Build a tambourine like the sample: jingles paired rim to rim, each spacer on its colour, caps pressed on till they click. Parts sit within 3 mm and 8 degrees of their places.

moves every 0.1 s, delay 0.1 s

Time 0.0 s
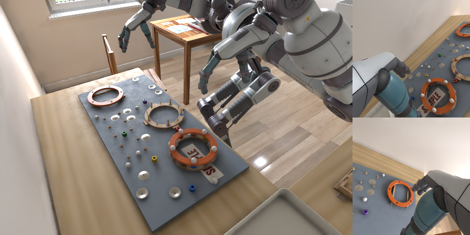C540 R452596508500600500404500470119t521486652i530630654m506630655e439550625 L535578395499600500596500529119t521514652i530370654m506370654e644601400

hold
Li499500500m500502500
Li497500500m500524498
Li494500500m500553482
Li493500499m502567454
Lm503549448
Lm502522463
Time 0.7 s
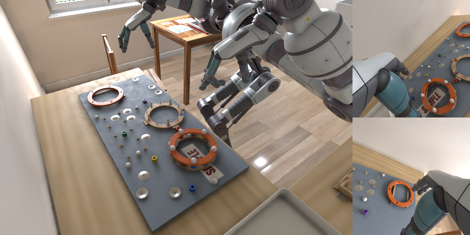C540 R452596508500600500404500470119t521486652i530630654m506630655e439550625 L535578395499600500596500529090t521514652i523373654m507434623e644601400

hold
Lm500502492
Lm500500494
Ri499500500m500498500
Ri497500500m500476498
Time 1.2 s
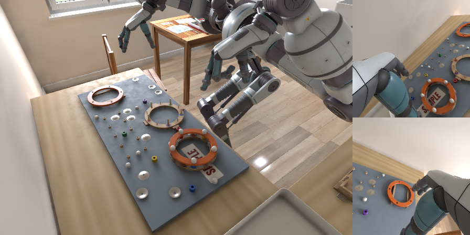C540 R452596508500600500404500470119t521486652i530630654m506630655e439550625 L535578395499600500596500529083t521514652i522374654m508446594e644601400

Ri494500500m501446482
Ri493500499m502433454
Rm502451448
Rm502479463
Rm501495485
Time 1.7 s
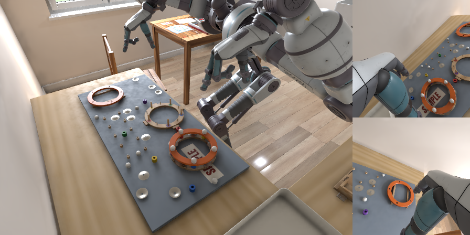C540 R452596508500600500404500471085t521486652i522626654m508557606e439550625 L535578395499600500596500529084t521514652i522374654m508445593e644601400

Rm501498492
Rm500499494
hold
R500501500 L500501500
Re500498500 Le503498502
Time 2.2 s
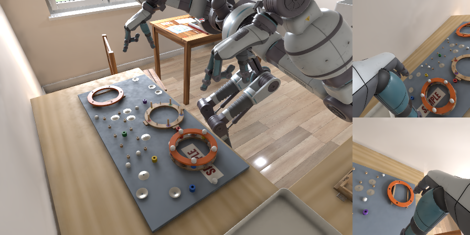C540 R452596508500600500404500470083t521486652i522625654m508554593e439550625 L535578395499600500596500529084t521514652i522374654m508445593e644601400

hold
R500500500e501494501 Le506494504
Re501494501 Le506494504
Re501492501 Le508491505
Re501494501 Le508492506
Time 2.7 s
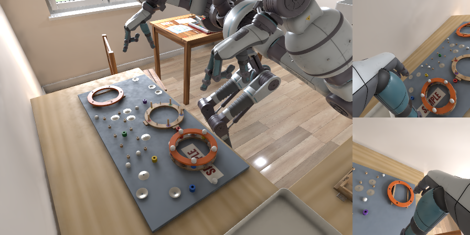C540 R452596508500600500404500470083t521486652i522625654m508554593e440548625 L535579395500600500596500529084t521514652i522374654m508445593e646599401

R500501500e501491501 Le509490506
Re501491501 L500501500e509491507
Re501491501 Le509490507
Re501489501 Le509489507
Re501490501 Le509489507
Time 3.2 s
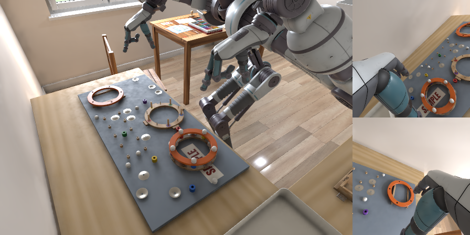C540 R452596508500600500404500471083t521486652i522625654m508554593e440544626 L535579395500600500596500529084t521514652i522374654m508445593e650594404

Re501490501 Le509489507
Re501490501 Le508489507
Re501490501 Le509488508
R500501501e502488501 Le509487508
Re502488501 Le509487508
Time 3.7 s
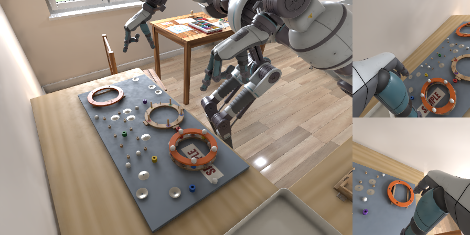C540 R452596508500600500404500471083t521486652i522625654m508554593e441538626 L535579394500600500596500529084t521514652i522374654m508445593e654588408

Re502487500 Le509487508
Re503487500 L501501500e509486508
Re503487500 Le509486507
Re503489500 Le507488506
Re503489500 L500499500e506489506
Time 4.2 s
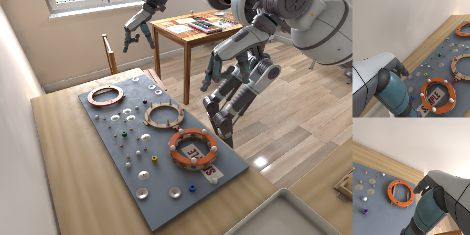C540 R452596508500600500404500471083t521486652i522625654m508554593e442532626 L535579394500600500596500529084t521514652i522374654m508445593e659580412

R500499500e504487500 Le506487506
Re505485500 Le507485506
Re505485500 Le507485506
R500499500e504488500 L501499500e506489505
Re503492500 Le504492503
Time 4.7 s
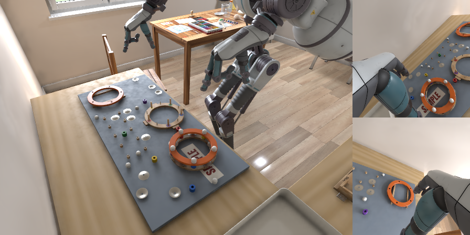C540 R452596508500600500404500471083t521486652i522625654m508554593e444525626 L535579394500600500596500529084t521514652i522374654m508445593e662573415

R500499500e503494500 Le503495502
Re502494501 L499498500
hold
hold
hold
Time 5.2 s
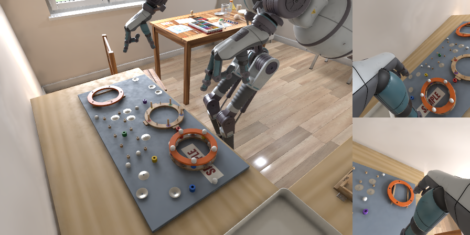C540 R452596508501600500404501471083t521486652i522625654m508554593e445522626 L535579395500600500596500529084t521514652i522374654m508445593e663570416

R500498500
hold
hold
B500501502
B500505509
B499512521
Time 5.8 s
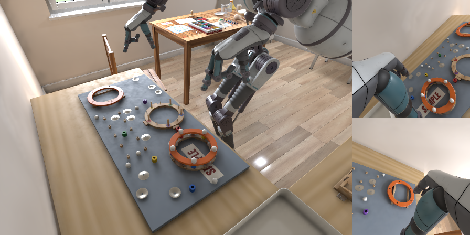C540 R452596508500600500405500470083t521486652i522625654m508554593e445522626 L536578394500600500595500530084t521514652i522374654m508445593e664570416

B498521535
B498528546
L503502496 B497532554
B497534557
B497533557
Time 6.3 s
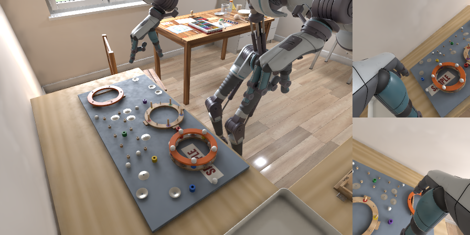C540 R466596476501600500410501457083t521486652i522625654m508554593e442522597 L566579376500600500590500543084t521514652i522374654m508445593e686570416

B497531553
B497526546
B498520535
B499512522
hold
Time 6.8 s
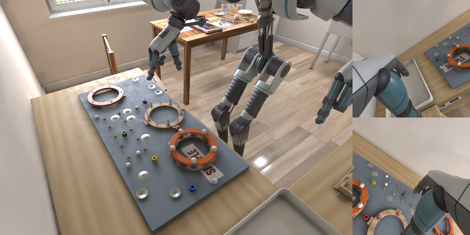C540 R488596444500600501418500443083t521486652i522625654m508554593e444522556 L602579361499600500582501557084t521514652i522374654m508445593e716571421

L497498503
hold
hold
hold
hold
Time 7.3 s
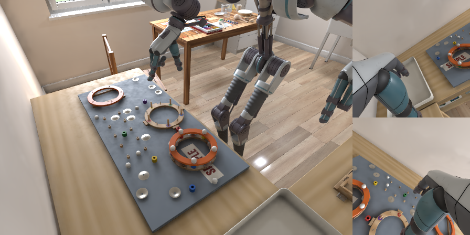C540 R487596444501600500418500442083t521486652i522625654m508554593e444522553 L602578362500600500581500558084t521514652i522374654m508445593e718571422

hold
hold
hold
hold
R497500510500497500500t500501500i499499500 L500503500t500499500i499501500
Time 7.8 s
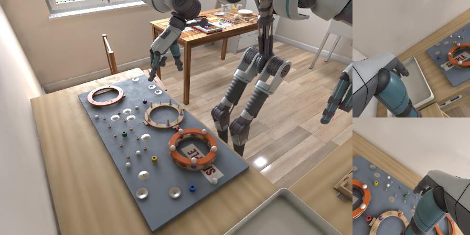C540 R488596443500600500418500442083t521486652i522625654m508554593e445522553 L603578362500600500581500558084t521514652i522374654m508445593e718571422

R493500521500494500500t500504501i499495500 L501506500t500496501i499505500
R489501530500492500500t500507501i500493500 Lt500493501i500507500
R487501535499491500500t500509501i500493499e498499550 Lt500491501i500507499
R484503542500489500500t500510501i500494499e500499563 L499499500t500490501i500506499
R482504548500487500500t500511500i500493499e504502576 Lt500489500i500507499
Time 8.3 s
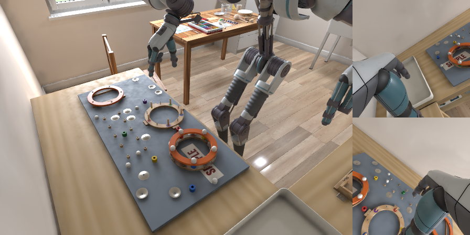C540 R483596456500600500426500433069t522495653i522614655m508554593e443522569 L603580362499600500581501558069t522505653i522385655m508445593e718571423

R481507552500486500500t500511500i500492500e510506581 Lt500489500i500508500
R481509554500486499500t500511500i500490496e516507583 Lt500489500i500510496
R481512553500486499500t500509498i501490490e521508582 L500499501t500491498i501511490
R481515552499486500500t500510493i502490486e527509578 Lt500490493i502510486
R482519550500485500500t502511486i503491485 Lt502489486i503509485
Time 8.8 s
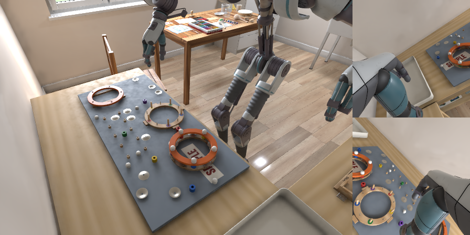C540 R474601482499600499445499416045t522511652i522599648m508554593e449524608 L603580362499600500581501558045t522489652i522401648m508445593e718571423

R483522549500485499500t502510482i501496492 Lt502490482i501503492
R483528546500486499500t502506488i501496495 Lt502494488i501504495
R484532544500486499500t500504493i500497498 Lt500496493i500503498
R486537539500486500500t500501500i500499500 Lt499499500i500501500
R487543535499486500500t500507498i501494498m500500497 Lt500493498i501506498m500500497
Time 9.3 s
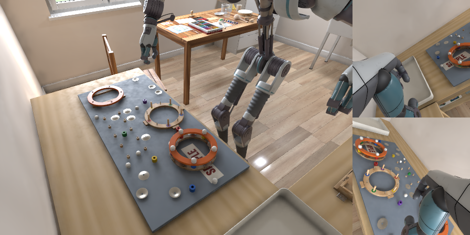C540 R465614506500600499469499405028t524524634i525590635m508554593e465530641 L603580362499600500581501558028t524476634i525410635m508445593e718571423

R490548528500486500500t500501499i500499500m500501500e511506514 Lt500499499i500501500m501500500
R492550522500486500500t500499500i500498499e502503502 Lt501500500i500503499
R494546514500487500500t500499500i500502501m500500501e495504493 Lt500501500i499498501m500500501
R497541509500489500500e493506491 Li500498500
R499533504500491500500e493509491
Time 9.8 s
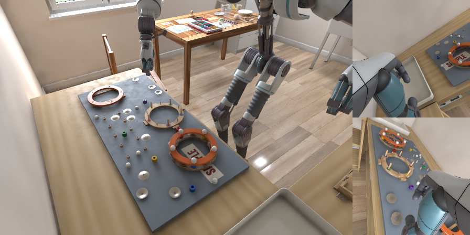C540 R461638517500600498493498400025t524526634i525589635m508555593e470534647 L603580362500600500581500558025t524474634i525412635m509445593e718571423

R500524502500493500500i500501500e495510493
R500514501
hold
hold
hold
